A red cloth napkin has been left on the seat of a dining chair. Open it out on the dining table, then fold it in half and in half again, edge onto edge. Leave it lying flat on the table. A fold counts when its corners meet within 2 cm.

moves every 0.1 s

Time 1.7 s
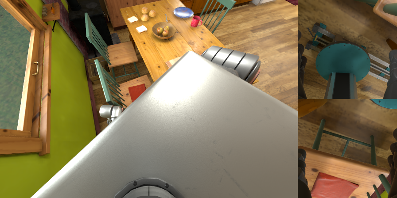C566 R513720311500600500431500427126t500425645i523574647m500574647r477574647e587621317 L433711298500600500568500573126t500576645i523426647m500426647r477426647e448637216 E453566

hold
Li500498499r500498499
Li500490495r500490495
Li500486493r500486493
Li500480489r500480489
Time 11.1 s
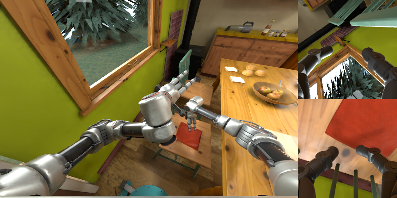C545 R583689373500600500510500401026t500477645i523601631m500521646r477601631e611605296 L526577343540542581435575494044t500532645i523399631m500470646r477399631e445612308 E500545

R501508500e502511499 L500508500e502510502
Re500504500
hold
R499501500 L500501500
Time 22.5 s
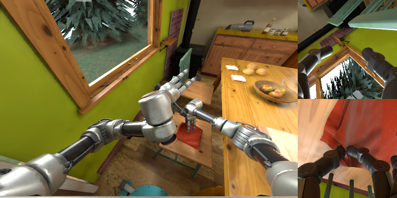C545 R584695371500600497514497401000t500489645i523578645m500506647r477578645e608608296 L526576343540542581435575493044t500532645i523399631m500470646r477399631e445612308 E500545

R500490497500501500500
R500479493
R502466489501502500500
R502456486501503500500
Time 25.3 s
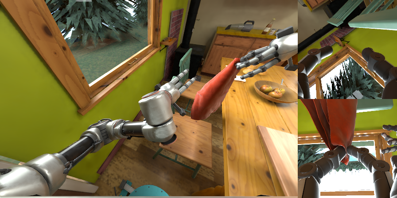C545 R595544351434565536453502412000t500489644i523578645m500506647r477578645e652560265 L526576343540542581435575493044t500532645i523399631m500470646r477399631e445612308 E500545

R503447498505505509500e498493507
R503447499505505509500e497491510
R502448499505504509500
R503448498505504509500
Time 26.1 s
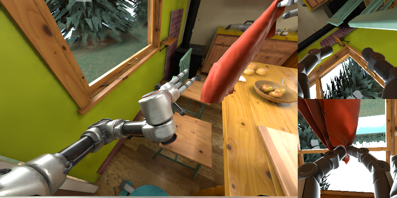C545 R597501350426542553442500419000t500489644i523578645m500506647r477578645e647550276 L526576343540542581435575493044t500532645i523399631m500470646r477399631e445612308 E500545

R501478500502502504500
R500489500
hold
R501499500501500501500
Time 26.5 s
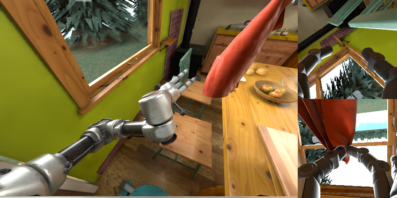C545 R597495350426538555441500420000t500489644i523578645m500506647r477578645e646548278 L526576343540542581435575493044t500532645i523399631m500470646r477399631e445612308 E500545

R501500500
hold
hold
hold
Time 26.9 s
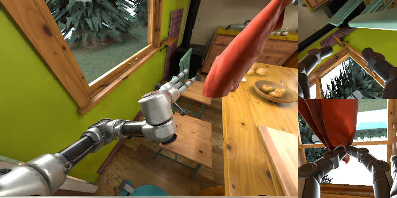C545 R597495350425537555441500420000t500489644i523578645m500506647r477578645e646549278 L526576343540542581435575493044t500532645i523399631m500470646r477399631e445612308 E500545

hold
hold
hold
hold
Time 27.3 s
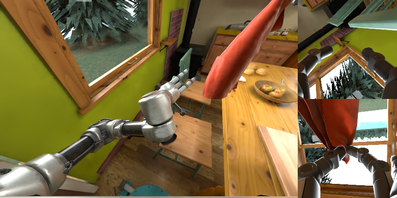C545 R597495350425537555441500420000t500489644i523578645m500506647r477578645e646549278 L526576343540542581435575493044t500532645i523399631m500470646r477399631e445612308 E500545

hold
hold
hold
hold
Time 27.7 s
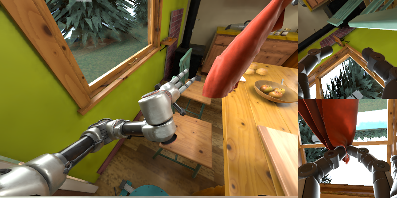C545 R597495350425537555441500420000t500489644i523578645m500506647r477578645e646549278 L526576343540542581435575493044t500532645i523399631m500470646r477399631e445612308 E500545

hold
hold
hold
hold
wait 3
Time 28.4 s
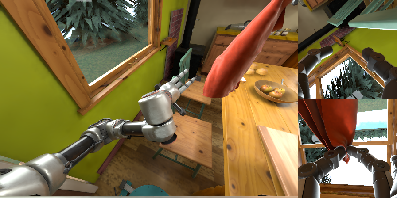C545 R597495350425537555441500420000t500489644i523578645m500506647r477578645e646549278 L526576343540542581435575493044t500532645i523399631m500470646r477399631e445612308 E500545

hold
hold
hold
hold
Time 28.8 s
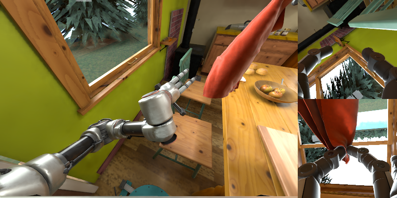C545 R597495350425537555441500420000t500489644i523578645m500506647r477578645e646549278 L526576343540542581435575493044t500532645i523399631m500470646r477399631e445612308 E500545

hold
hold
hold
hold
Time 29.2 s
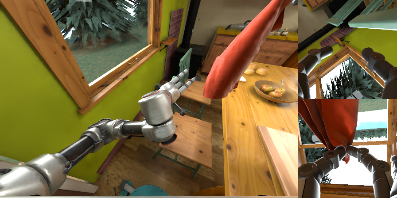C545 R597495350425537555441500420000t500489644i523578645m500506647r477578645e646549278 L526576343540542581435575493044t500532645i523399631m500470646r477399631e445612308 E500545

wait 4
B499499499
B497494496
B494486491
R503501499500500500500 B489477486
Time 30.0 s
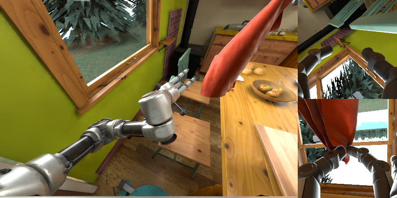C545 R597494350425538555441500420000t500489644i523578645m500506647r477578645e648549276 L526576343540542581435576493044t500532645i523399631m500470646r477399631e447612308 E500545

B485469481
B483462476
B481456472
B479451469
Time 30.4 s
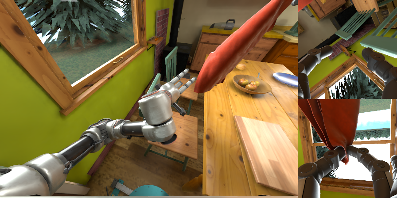C545 R597495350425538555441500420000t500489644i523578645m500506647r477578645e647549278 L526576343540542581435575493044t500532645i523399631m500470646r477399631e445612308 E500545

B478445466
B478440463
B479437462
B481435461
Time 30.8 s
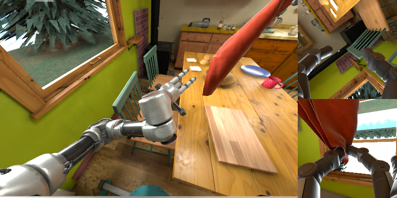C545 R597495350425538555441500420000t500489644i523578645m500505647r477578645e646549278 L526576343540542581434575493044t500532645i523399631m500470646r477399631e445612308 E500545

B482433461
B484433461
R500499499 B487435462
B489438463
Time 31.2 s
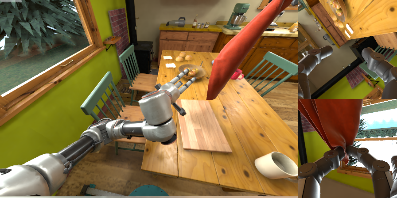C545 R597495350425537555441500420000t500489644i523578645m500505647r477578645e646549278 L526576343540542581434575493044t500532645i523399631m500470646r477399631e445612308 E500545

B491441466
B494446469
B496452472
B497459476
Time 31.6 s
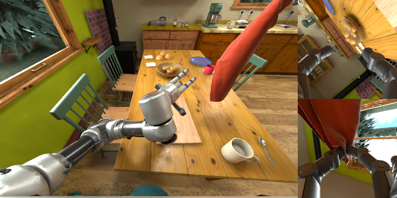C545 R597495350425537555441500419000t500489644i523578645m500505647r477578645e645548278 L526576343540542581434575493044t500532645i523399631m500470646r477399631e445612308 E500545

B498467480
B499475485
B500484490
B500493496
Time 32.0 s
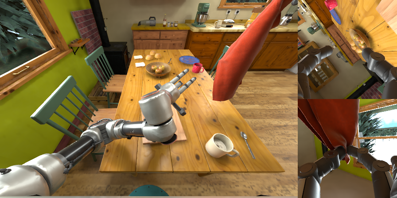C545 R597495350425537555441500419000t500489644i523578645m500505647r477578645e645548278 L526576343540542581434575493044t500532645i523399631m500470646r477399631e444612308 E500545

hold
hold
hold
hold
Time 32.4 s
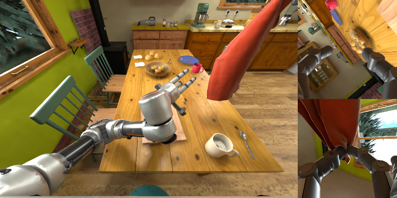C545 R597494350425538555441500419000t500489644i523578645m500505647r477578645e647548278 L526576343540542581435575493044t500532645i523399631m500470646r477399631e446612308 E500545

hold
hold
hold
hold
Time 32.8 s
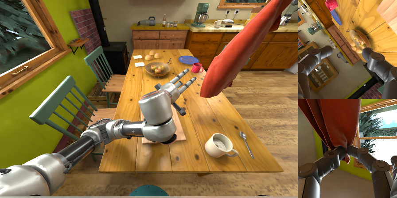C545 R597495350425538555441500419000t500489644i523578645m500505647r477578645e646548278 L526576343540542581435575493044t500532645i523399631m500470646r477399631e445612308 E500545

hold
hold
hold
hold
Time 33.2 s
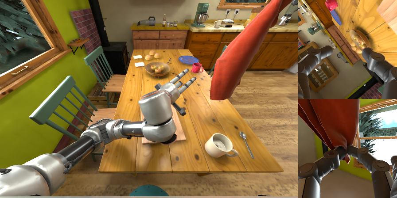C545 R597495350425538555441500419000t500489644i523578645m500505647r477578645e646548278 L526576343540542581435575493044t500532645i523399631m500470646r477399631e445612308 E500545

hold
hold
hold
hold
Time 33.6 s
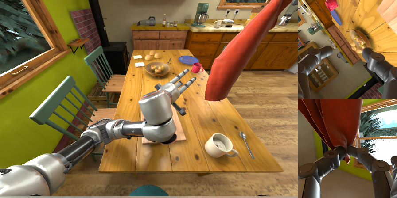C545 R597495350425538555441500419000t500489644i523578645m500505647r477578645e646548278 L526576343540542581435575493044t500532645i523399631m500470646r477399631e445612308 E500545

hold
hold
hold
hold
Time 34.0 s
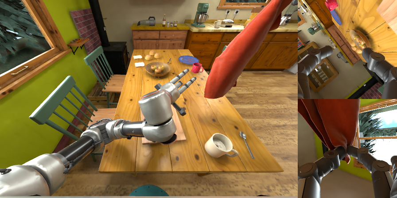C545 R597495350425538555441500419000t500489644i523578645m500505647r477578645e646548278 L526576343540542581435575493044t500532645i523399631m500470646r477399631e445612308 E500545

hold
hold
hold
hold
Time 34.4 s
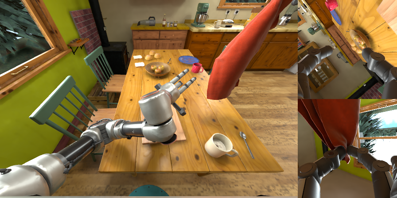C545 R597495350425538555441500419000t500489644i523578645m500505647r477578645e646548278 L526576343540542581435575493044t500532645i523399631m500470646r477399631e445612308 E500545

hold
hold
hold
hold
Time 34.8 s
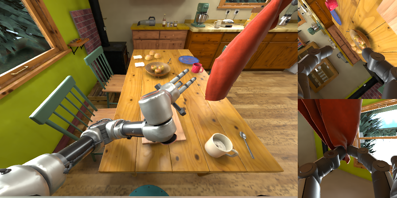C545 R597495350425538555441500419000t500489644i523578645m500505647r477578645e646548278 L526576343540542581435575493044t500532645i523399631m500470646r477399631e445612308 E500545

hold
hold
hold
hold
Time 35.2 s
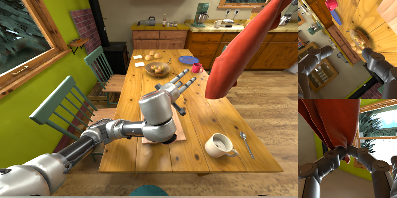C545 R597495350425538555441500419000t500489644i523578645m500505647r477578645e646548278 L526576343540542581435575493044t500532645i523399631m500470646r477399631e445612308 E500545

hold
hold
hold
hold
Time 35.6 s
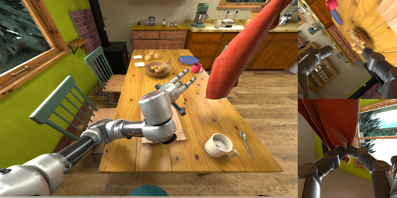C545 R597495350425538555441500419000t500489644i523578645m500505647r477578645e646548278 L526576343540542581435575493044t500532645i523399631m500470646r477399631e445612308 E500545

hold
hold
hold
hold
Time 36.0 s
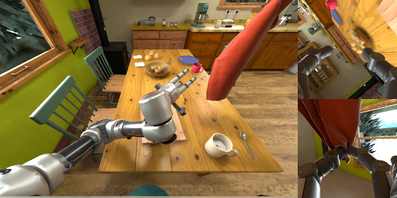C545 R597495350425538555441500419000t500489644i523578645m500505647r477578645e646548278 L526576343540542581435575493044t500532645i523399631m500470646r477399631e445612308 E500545

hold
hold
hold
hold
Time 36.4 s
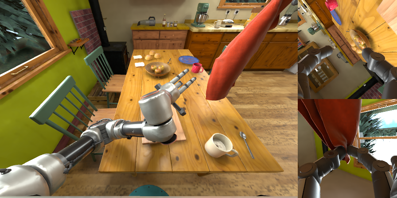C545 R597495350425538555441500419000t500489644i523578645m500505647r477578645e646548278 L526576343540542581435575493044t500532645i523399631m500470646r477399631e445612308 E500545

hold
R496500499500498500500 L495501501501503503500t500498500i500498498m500501500r500498498
R491500497500495500500 L489501503502507506500t500497499m500503499
R485500496500492500500 L482502506504512510500t500492498i500500499m500512497r500500499
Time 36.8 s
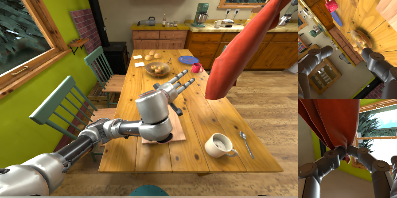C545 R595495349423538552444500417000t500489644i523578645m500505647r477578645e645549279 L524576343542543580431572498042t500531645i523400631m500471646r477400631e441611309 E500545

R480500494500489500500 L477503508506516513500t500497500i500498498m500503500r500498498
R475500493500486500500 L474504509506519515500t500501500m500498501
R471500491500483500500 L473504509506520516500i500497498r500497498
R469500491500482500500 L472504509506520516500
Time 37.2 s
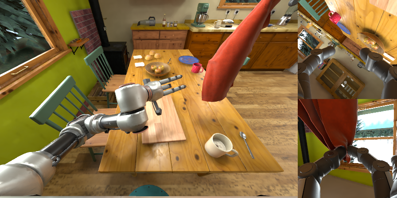C545 R585495346414538536461500408000t500489644i523578645m500505647r477578645e642549285 L514578347553546571420554525038t500529644i523401632m500473646r477401632e419607312 E500545

R469500491500482500500 L472504509506520516500i500496496r500496497
R468499490500482500500 L472503508506520516500i500497497
R468500490500482500500e484497520 L472503508506519516500i500498498
R468500490500482500500 L474503508506519516500
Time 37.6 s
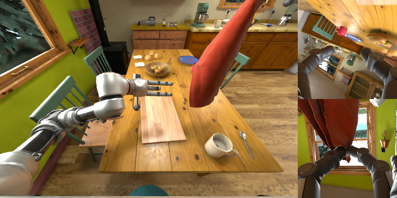C545 R571495341408538512488500401000t500490644i523578645m500505647r477578645e635548295 L502579350560554559421531553040t500530644i523398629m500472646r477399630e396597311 E500545

R469500490500482500500 L475503508506520516500
R469500491500482500500 L475503508506520516500
R468500491499482500500 L475503508506520515500r500498498
R467500491499482500500 L475503507505521511500
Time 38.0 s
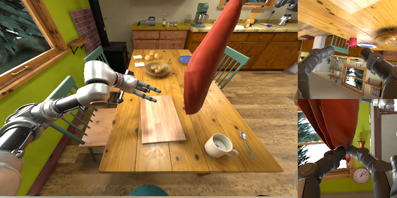C545 R559495337408538490511500401000t500490644i523578645m500506647r477578645e625547305 L492581353562562548433509574040t500530644i523397629m500472646r477399631e381584308 E500545

R468500491500482500500e473497521 L474504506504523505500
R467500490500482500500e473496519 L473504506502524499500
R467499490500482500500e471494519 L472504507501525495500
R467500491500482500500 L473503506500526493500
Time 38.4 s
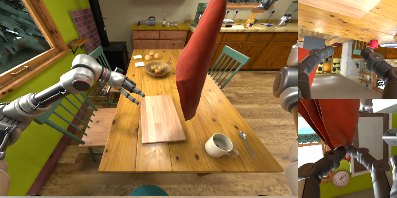C545 R543494331416538462541500409000t500490644i523578645m500506647r477578645e613545314 L479582356575562525467502594040t500530644i523397629m500472646r477399631e368578299 E500545

R467500491500482501500 L475503505500526492500
R468501490500482501500 L477503504500526492500
R469500491500483500500 L477503504500526492500
R472500492500485500500 L478503504501526493500
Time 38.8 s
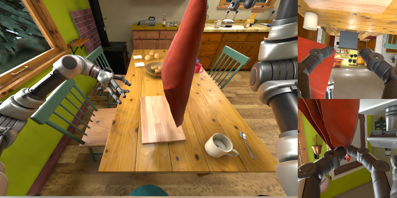C545 R529495327429537441564500423000t500490644i523578645m500506647r477578645e597544322 L468584358585552493505504600040t500530644i523397629m500472646r477399631e367579298 E500545

R476500493500487500500e474493508 L479503503501525493500
R483500494500490500500 L482502502500523494500
R489500496500494500500 L486502502500519495500
R494500498500497500500 L491502502501513497500
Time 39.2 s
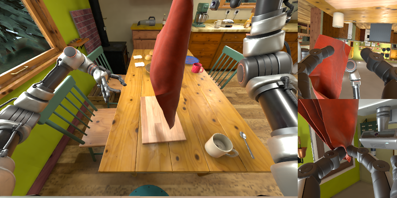C545 R521495324439538430575500434000t500490644i523578645m500506647r477578645e588541324 L460584358584543466538501593040t500530644i523397629m500472646r477399631e375581304 E500545

R496500499500498500500 L495501500500508499500
L498500500
hold
hold
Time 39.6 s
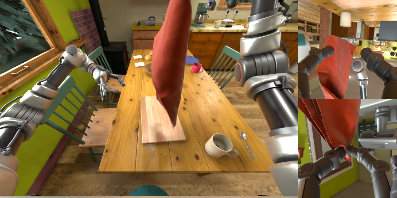C545 R520495324440538429576500435000t500490644i523578645m500506647r477578645e586541325 L458584359582542460544500590040t500530644i523397629m500472646r477399631e377581306 E500545

hold
hold
hold
hold
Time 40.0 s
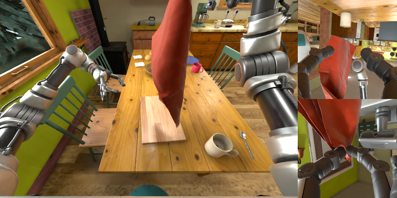C545 R520495324440538429576500435000t500490644i523578645m500506647r477578645e587541325 L458584359581542460544500590040t500530644i523397629m500472646r477399631e377581306 E500545

hold
hold
hold
hold
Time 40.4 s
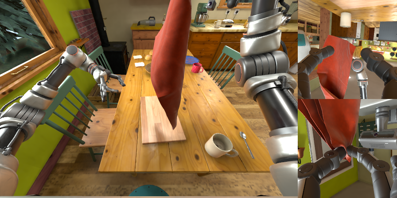C545 R520495324440538429576500435000t500490644i523578645m500506647r477578645e586541325 L458584359581542460544500590040t500530644i523397629m500472646r477399631e377581306 E500545

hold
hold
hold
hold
